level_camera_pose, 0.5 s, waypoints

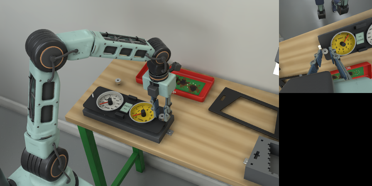R -23 1100 999, 0 100 0, -85 0 53, 30. Base. Camera 1163, -6 70 71, 100 9 0
R494775500500600500415500553030 B500500500

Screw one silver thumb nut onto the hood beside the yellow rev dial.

R494775500500600499403500475036
